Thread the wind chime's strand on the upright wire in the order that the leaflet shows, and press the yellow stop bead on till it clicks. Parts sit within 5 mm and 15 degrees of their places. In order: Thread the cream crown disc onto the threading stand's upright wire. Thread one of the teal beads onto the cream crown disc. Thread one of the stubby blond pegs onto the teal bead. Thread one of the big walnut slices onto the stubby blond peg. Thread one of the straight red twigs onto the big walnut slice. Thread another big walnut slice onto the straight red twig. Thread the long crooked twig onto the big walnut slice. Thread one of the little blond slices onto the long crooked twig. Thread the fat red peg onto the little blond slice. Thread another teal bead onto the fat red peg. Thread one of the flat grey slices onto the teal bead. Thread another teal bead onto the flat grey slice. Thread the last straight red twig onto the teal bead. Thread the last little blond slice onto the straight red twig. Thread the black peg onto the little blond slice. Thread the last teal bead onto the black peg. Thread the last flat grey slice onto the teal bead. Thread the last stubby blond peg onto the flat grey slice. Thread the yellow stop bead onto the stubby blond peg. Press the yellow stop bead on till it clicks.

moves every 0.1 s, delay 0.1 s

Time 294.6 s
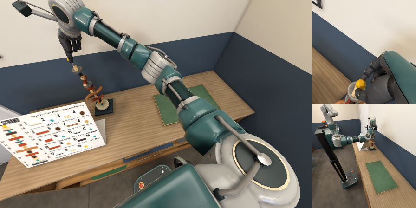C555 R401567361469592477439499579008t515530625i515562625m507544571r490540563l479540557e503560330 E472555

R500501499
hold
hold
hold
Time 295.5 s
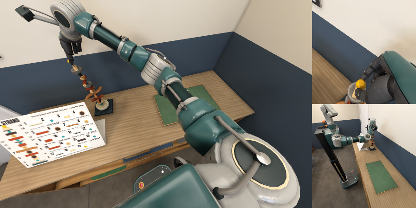C555 R400569362469592478439499579008t515530625i515562625m507544571r490540563l479540557e502561329 E472555

R500506498
R500504498
R500502498
hold
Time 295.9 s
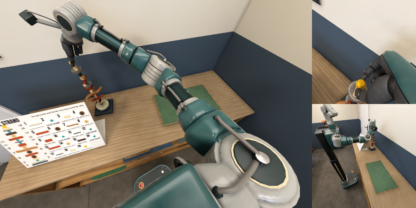C555 R400571362469592478439499579008t515530625i515562625m507544571r490540563l479540557e502563329 E472555

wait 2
Rt500502500i500499500
Rt500499500i500499500
Ri500501500
Rt500498500i500502500
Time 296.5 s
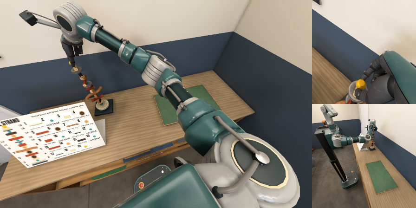C555 R400571362469592478439499579008t515529625i515562626m507544571r490540563l479540557e503563329 E472555

Rt500498500i500503500
Rt500497500i500503500
Rt500495500i499506500m500500502r500500501l500500501
Rr500500502l500500502
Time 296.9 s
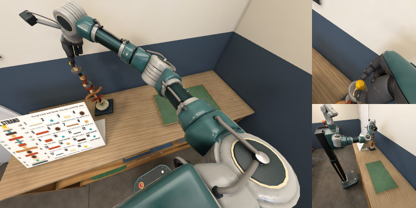C555 R400571362469592478439499579012t515527625i515565625m507543571r490540563l479540557e502563329 E472555

Rm500500502
Ri500502500m500500502r500500502
Rl500499501
hold
R500495498502500499500
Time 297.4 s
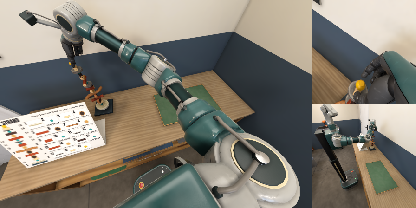C555 R400571362469592478439499579019t515523625i515570626m507543574r490540566l479539559e503563329 E472555

R500487498504500499500e499489501
R500483496508500500500t500501500
R502487495514500500500
R502494493518500499500
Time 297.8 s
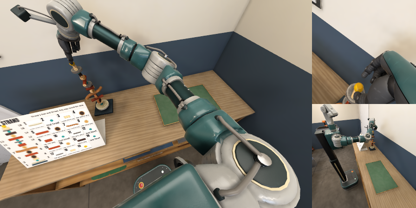C555 R401566361469594485439493579019t515523625i515570626m507543574r490540566l478539559e503560330 E472555

R502497493520500499500
R501498493519500499500
R501499494518500499500
R501499495513500500500
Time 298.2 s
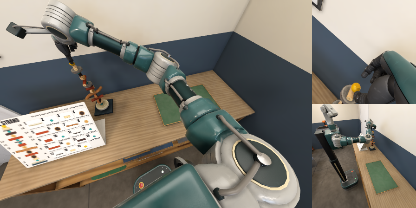C555 R402565360471595511439473575018t515524625i515570626m507543574r490540566l478539559e507561331 E472555

R501499497507500500500
R500499498
hold
hold
Rt505502500i500503500m499500501
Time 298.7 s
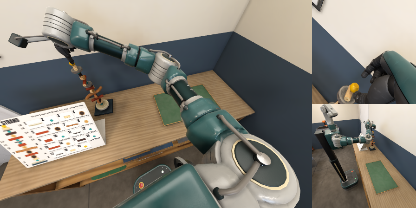C555 R402565360471594520439466572018t515524625i515570626m507543574r490540566l478539559e508562332 E472555

Rt529515497i500524499m499500514r500500505l500500501
Rt548535485i501548491m497529546r498509535l500499513
Rt546553468i506558479m496582544r494551554l493522540
Rt519560457i509547473m499601514r492595531l483565537
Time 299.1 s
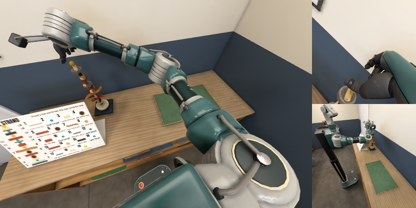C555 R402565360471594520439466572020t555545618i515606622m504555609r490541589l479537568e508561332 E472555

Rt493549462i509526480m501575485r494588500l479578513
Rt487527479i507511490r499550482l487559486
Rt491508495i502499501m501507495r501514490l497524485
Rt498493506i495479518m500479513r501495504l500505495
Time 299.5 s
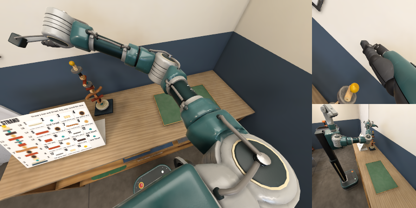C555 R402565360471594520439466572028t560602575i526643598m504647608r482638605l459617591e508561332 E472555

Rt494478513i491447529m499431515r502454516l502480513
Rt484465512i493420522m501404481r505413496l510442512
Rt470457501i497430508m502425454r506416458l517424482
Rt471463493i500461499m503467455r505452451l514444458
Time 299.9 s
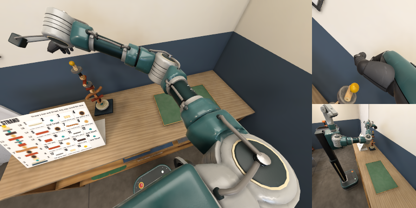C555 R402565360471594520439466572000t547576589i517576629m504559609r486567613l466577604e508561332 E472555

Rt482478493i500487498r502488469l510479462
Ri500497499m500499493l503498483
Rt498498499r500500494l501500495
R499501498t497497499i500496499
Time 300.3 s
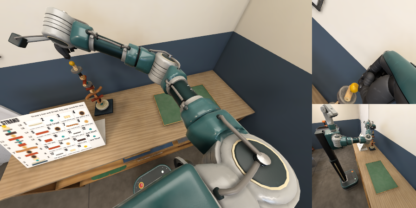C555 R402565360471594520439466572000t524547581i517551626m506544575r490540570l478539561e508561332 E472555

R499503498
R500505498i500496499
R500506498i500498499
R500506499
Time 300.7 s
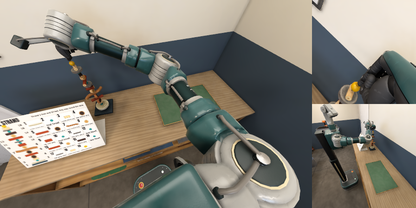C555 R402566360471594520439466572000t521544580i517548625m506544575r490540566l478538560e508562332 E472555

R499505499i500501500
R499505498i500502501
R499506498i500502501
R499508498
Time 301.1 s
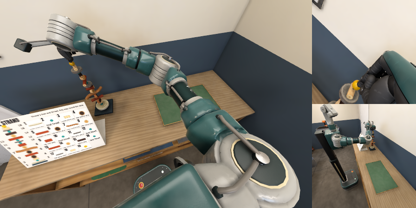C555 R402568360470593520440466572000t521544580i518546624m506544575r490540566l478538560e508563332 E472555

R498511499i499502501
R498512500
hold
R498511500i499503501
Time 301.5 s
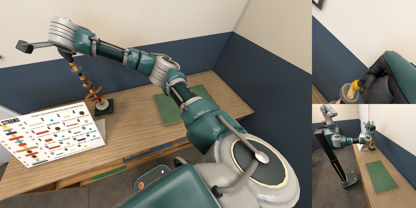C555 R401568361470593520440465572000t521544580i517547624m506544575r490540566l478538560e508564332 E472555

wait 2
R498502499
R498494500498500498500e499489501
R498490501493500499500i499503501e496488500
R500489500488500501500
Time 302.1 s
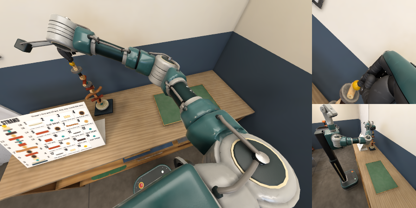C555 R401568361471594519439467572000t521544580i517549625m506544575r490540566l478538560e508563332 E472555

R500492500485500501500i500499500
R499495501484500501500
R498496502483500500500i500498500
R498498502483500501500
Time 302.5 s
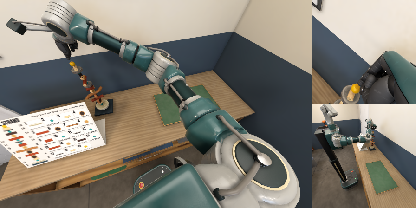C555 R401565361470595501439480577000t521544580i517549625m506544575r490540566l478538560e506560331 E472555

R498498502485500501500
R498498502488500500500
R499498500493500500500
hold
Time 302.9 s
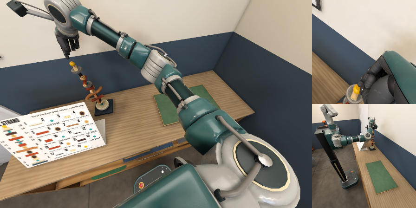C555 R401564361470593480439497579000t521544580i517547624m506544575r490540566l478538560e502558329 E472555

R500500498
hold
hold
Rt500500508i499510503
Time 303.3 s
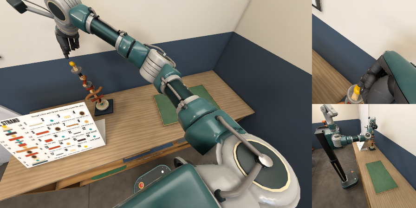C555 R400564361469593478439499579000t521544580i517547624m506544575r490540566l478538560e501558329 E472555

Rt498492529i497529505
Rt496469542i497543503
Rt495451534i499547497l501501500
Rt496453514i500532495
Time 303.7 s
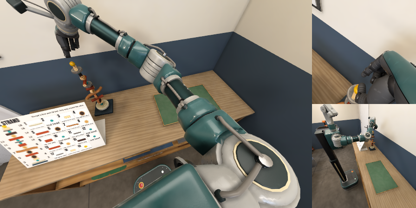C555 R400564361469593478439499580020t518527618i514581629m506544575r490540566l478538560e501558329 E472555

Rt498473500
Rt499488497
hold
hold
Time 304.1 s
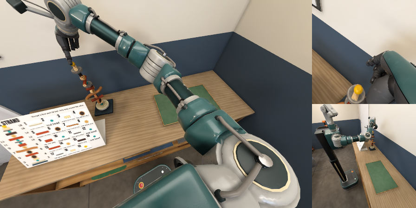C555 R400564361469593478439499580070t515489623i515605624m506544575r490540566l479539560e501558329 E472555

hold
R500505498t500510501i500496501
R500510498t500516502i500491502
R500513499t500516501i500489501
R500512499t500513500i500487500
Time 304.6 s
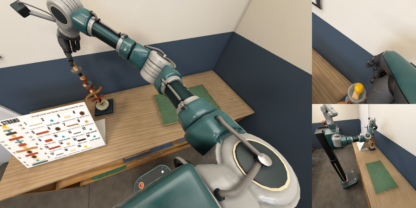C555 R401567361469593478439499579057t515499624i515599625m506544575r490540566l479539560e502559329 E472555

R500513499t500512500i500489500
R500512498t500513500i500488500
R499507498t500513500i500487500
Rt500510500i500488500
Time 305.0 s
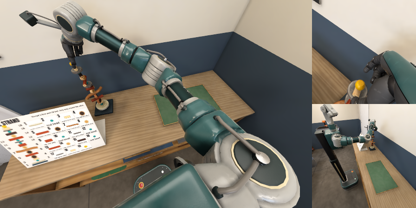C555 R401572362469593478439499580033t515515624i515583625m506544575r490540566l479539560e503563329 E472555

Rt500504500i500492500
Rt500501500m500500498r500500499l500500499
Rt500499500m501500500r501500500l501500500
Rt500503500i500495500
R500500498t500504500i500495500m500500501
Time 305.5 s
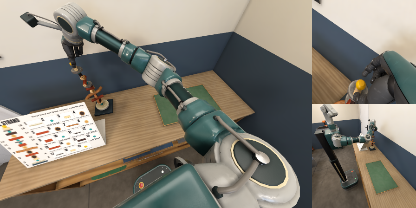C555 R400572362469593478439499580022t515521624i515573625m506543573r490540566l479539559e503563329 E472555

Rt500505500i500495500
Rt500505500i500494500r499500500
Rt500505500
Rt500505500i500494500
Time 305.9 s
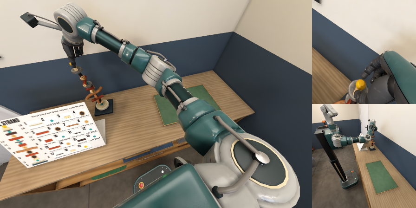C555 R400572362469593478439499580014t515526624i515567626m506543574r490540566l479539560e503563329 E472555

Rt500504500i501494500
Rt500499500i501494500
Rt500502499i500498499
Rt500506498i500495498m500500498r500501498l500500499
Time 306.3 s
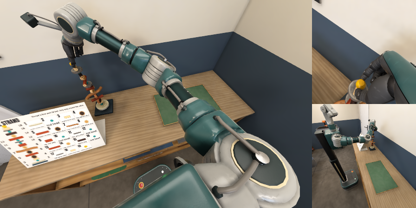C555 R401572362469593478439499580009t515529625i516561626m506543574r490540566l479539560e503563329 E472555

Rm500500497r500500497l500500497
Rm500500497
R500499498t501505499m500500497r500500497l500500497
Rm500500497l500501498
Rr500501498
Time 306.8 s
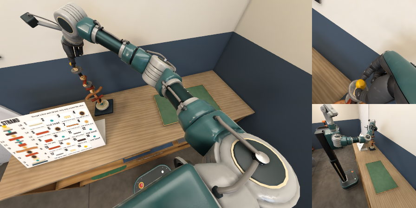C555 R401572362469593478439499580008t515530624i515561625m506544570r490540562l479539556e503563329 E472555

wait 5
R500498498
hold
hold
hold
R500498498
R500497498
hold
R500497498
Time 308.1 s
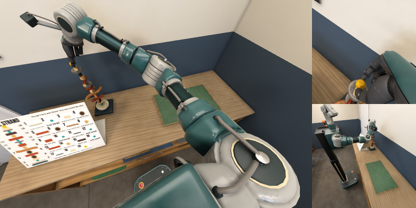C555 R401572361469593478439499580008t515530624i515561625m506544569r490541561l478540555e503563329 E472555

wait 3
Rt500503500i500498500
Rt500499500i500499500
Ri500501500
Rt500498500i500501500
Rt500498500i500502500
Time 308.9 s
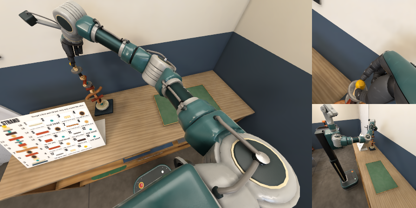C555 R401571362469593478439499580009t515529624i515563626m506544569r490541561l478540555e503563329 E472555

Rt500497500i500503500
Rt500493500i499508500m500500502r500500502l500500501
Rt500495500l500499503
Rm500500502r500499503
Ri500502499m500500502r500500502l501499503
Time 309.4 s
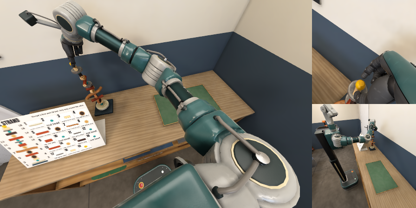C555 R401571362469593478439499580019t515523624i515570626m506544570r490540563l478540556e503563329 E472555

Rm500500502r500500502
Rm500500502r500500502
R502492499m500500502
R507478501
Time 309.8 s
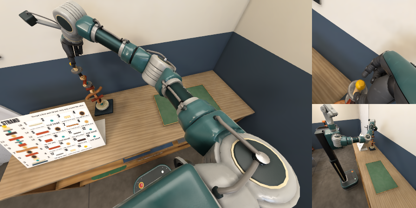C555 R401571362469593478439499580020t515522624i515572625m506544573r490540566l479539559e503563329 E472555

R520469500
R535472495e527492511
R547480491
R551485489
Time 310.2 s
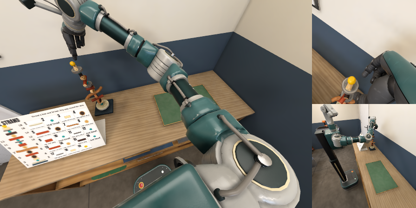C555 R411561361469593478440498580021t515522624i515572625m506543574r490540566l479539559e508559332 E472555

R544489489
R531492491
R517495493
R507498496
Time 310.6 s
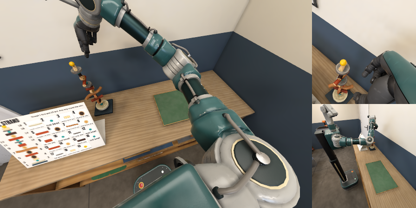C555 R426556358469593479440498580021t515522624i515572625m506543574r490540566l479539559e522561335 E472555

hold
hold
hold
hold
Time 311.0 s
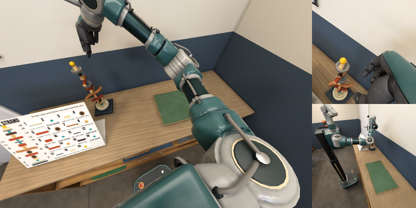C555 R428556358469593478439499580021t515522624i515572625m506543574r490540566l479539559e524561336 E472555

hold
hold
hold
hold
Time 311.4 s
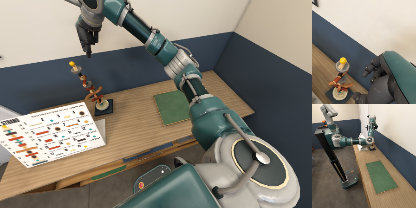C555 R428556357469593478439499580021t515522624i515572625m506543574r490540566l479539559e524561336 E472555

hold
hold
hold
hold
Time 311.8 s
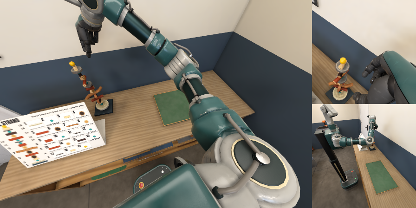C555 R428556357469593478439499580021t515522624i515572625m506543574r490540566l479539559e524561336 E472555

done
